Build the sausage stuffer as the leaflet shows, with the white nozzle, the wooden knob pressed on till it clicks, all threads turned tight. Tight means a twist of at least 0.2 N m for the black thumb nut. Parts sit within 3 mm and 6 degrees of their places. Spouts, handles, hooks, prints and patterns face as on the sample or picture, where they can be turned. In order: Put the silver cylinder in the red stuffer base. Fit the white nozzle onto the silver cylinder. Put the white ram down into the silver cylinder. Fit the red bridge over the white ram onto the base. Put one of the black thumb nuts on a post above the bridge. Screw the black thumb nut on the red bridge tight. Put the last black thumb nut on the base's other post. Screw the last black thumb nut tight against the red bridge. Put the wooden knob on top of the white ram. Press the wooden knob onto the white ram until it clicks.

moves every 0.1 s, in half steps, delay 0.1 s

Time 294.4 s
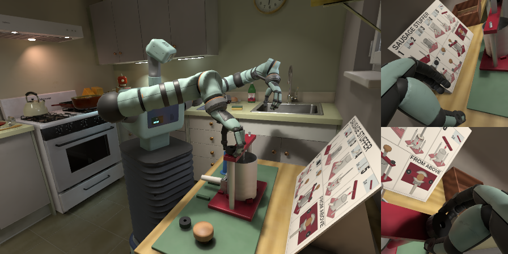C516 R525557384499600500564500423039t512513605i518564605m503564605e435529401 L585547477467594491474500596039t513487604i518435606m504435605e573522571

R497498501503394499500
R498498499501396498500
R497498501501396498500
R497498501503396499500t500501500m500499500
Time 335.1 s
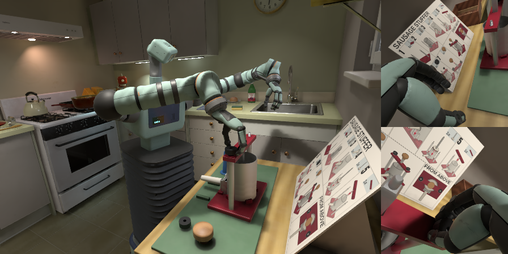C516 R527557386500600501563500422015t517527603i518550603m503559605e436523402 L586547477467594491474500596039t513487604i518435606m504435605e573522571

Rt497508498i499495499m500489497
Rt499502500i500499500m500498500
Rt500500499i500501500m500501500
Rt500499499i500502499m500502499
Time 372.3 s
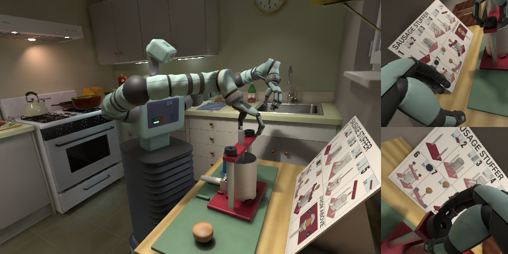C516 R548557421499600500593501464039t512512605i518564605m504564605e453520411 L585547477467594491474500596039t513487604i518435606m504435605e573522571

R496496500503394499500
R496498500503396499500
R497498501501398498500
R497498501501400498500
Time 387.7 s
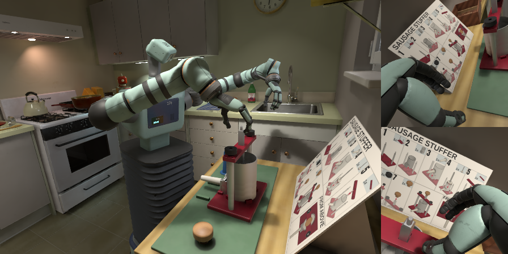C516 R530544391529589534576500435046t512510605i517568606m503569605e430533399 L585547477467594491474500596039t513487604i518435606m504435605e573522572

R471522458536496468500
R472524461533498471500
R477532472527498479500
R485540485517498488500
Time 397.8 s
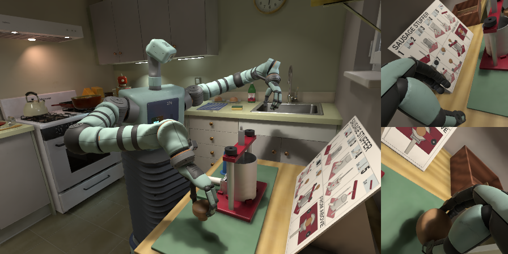C516 R503583364500600499566500425044t512509604i518567605m504566605e414545397 L585547477467594491474500596039t513487604i518435606m504435605e573522571

R509414557502494501500
R511414558502492501500
R516416558500492500500
R522418558500492500500
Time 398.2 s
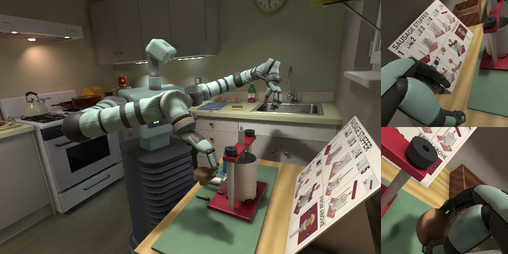C516 R506563377500600499571500429044t512509604i518566605m504566605e416533397 L585547477467594491474500596039t513487604i518435606m504435605e573522571

R530420555502492501500
R540422553502490501500
R549428553500490500500
R557432550501490498500
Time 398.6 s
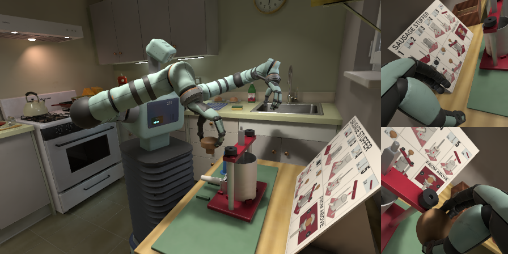C516 R514546389499600500575500434044t512510604i518566605m504566605e427524399 L585547477467594491474500596039t513487604i518435606m504435605e573522571

R565440545501490498500
R570446540498490499500
R568458535498490499500
R559472529501492498500
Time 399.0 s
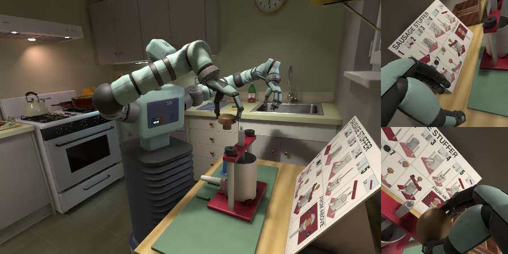C516 R529534399499600500580500440044t512510604i518566605m504566605e443517406 L585547477467594491474500596039t513487604i518435606m504435605e573522571

R538492517501494498500
R516506507
R504504502
hold
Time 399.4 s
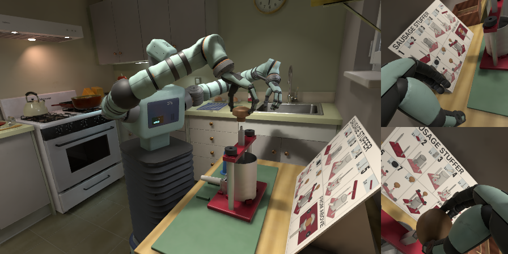C516 R537533402499600500582501443044t512510604i518566605m504566605e449517409 L585547477467594491474500596039t513487604i518435606m504435605e573522571

hold
hold
R496502500501500498500
R494508499
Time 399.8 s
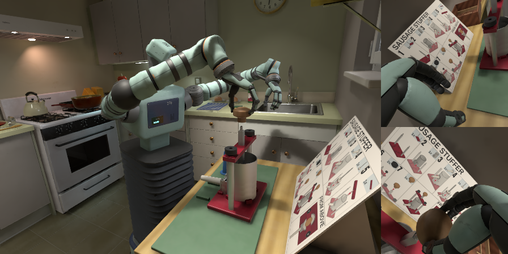C516 R537533402500600500582500443044t512510604i518566605m504566605e448517408 L585547477467594491474500596039t513487604i518435606m504435605e573522571

R492510499503500497500
R494508499505500498500
hold
hold
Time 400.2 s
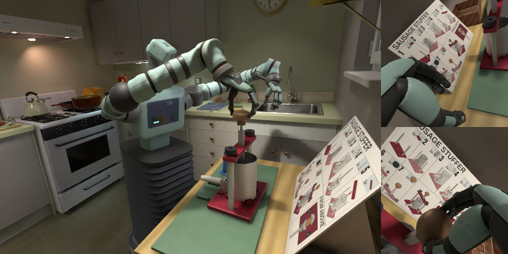C516 R537535402501600502582500443044t512510604i518566605m504566605e447519407 L585547477467594491474500596039t513487604i518435606m504435605e573522571

R496502500
R496506500
R496510500
R496510500
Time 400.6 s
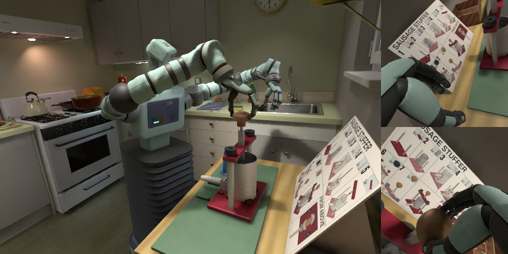C516 R537537402501600503582501443044t512510604i518566605m504566605e447520407 L585547477467594491474500596039t513487604i518435606m504435605e573522571

R496510500
R497508503
hold
R496498500
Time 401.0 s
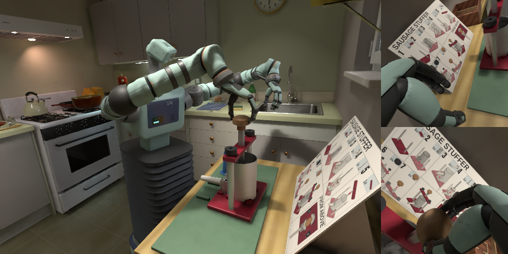C516 R537539402501600503582500443044t512510604i518567605m504566605e447521406 L585547477467594491474500596039t513487604i518435606m504435605e573522571

hold
hold
Rt502518498i499488498m500494499
Rt501506500i500496500m500498500
Rt500499500i500501500m500501500
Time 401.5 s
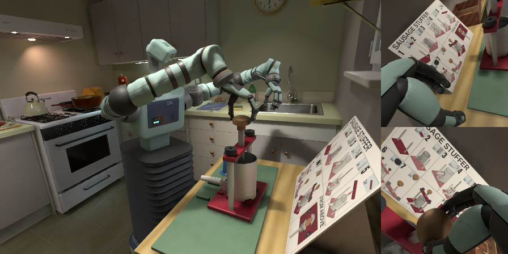C516 R537539402501600503582501443045t513509605i518567605m503566605e447521406 L585547477467594491474500596039t513487604i518435606m504435605e573522571

Rt500499500i500501500
Rt500499500i500502500m500502500
Rt500498500i500502500m500503500
Rt500495500i500506500m500507500
Rt500493500i500508500m500508500
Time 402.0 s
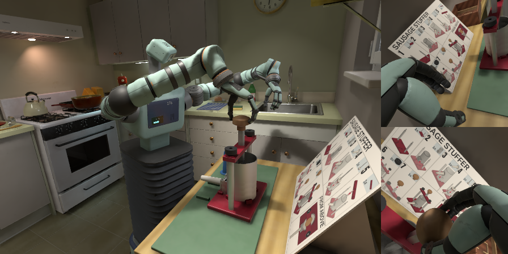C516 R536539402501600503582501443050t513506605i518570606m503569605e447521406 L585547477467594491474500596039t513487604i518435606m504435605e573522571

Rt500496500
hold
Ri499501500
hold
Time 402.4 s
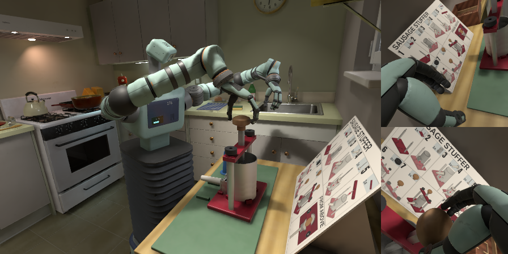C516 R536539402501600503582501443062t512502605i518577606m503576605e447521406 L585547477467594491474500596039t513487604i518435606m504435605e573522571

hold
R495486502
R494474504
R481470513
R466474526
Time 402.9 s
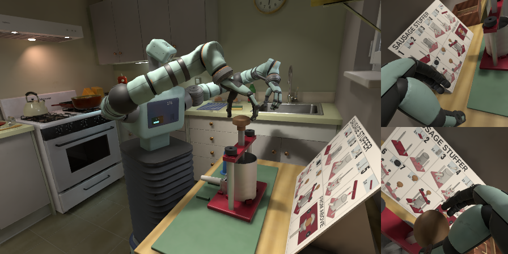C516 R535535403501600503582501443062t512502605i517577606m503576605e446519407 L585547477467594491474500596039t513487604i518435606m504435605e573522571

R464486527
R468500523
R481510513
R493516506
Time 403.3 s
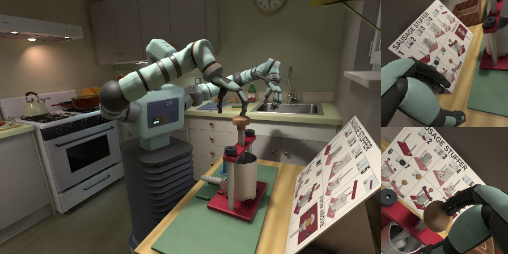C516 R529535408502600502582500443064t512502605i517577606m503579605e441517405 L585547477467594491474500596039t513487604i518435606m504435605e573522571

R497524501
R498530499
R499536497i500498500m501495502
R500540496m501493502
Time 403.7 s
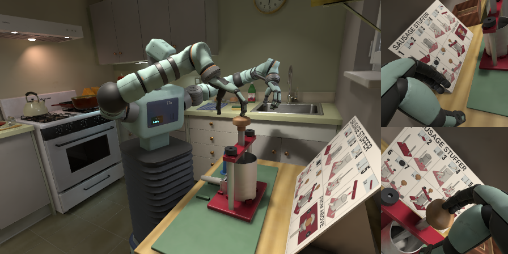C516 R529536409505600500582496443067t512502605i517580605m503582603e440519404 L585546477467594491474500596039t513487604i518435606m504435605e573522571

R502540496
R502500495502500501500t500499500i501496501m501491503
hold
Rm501494502
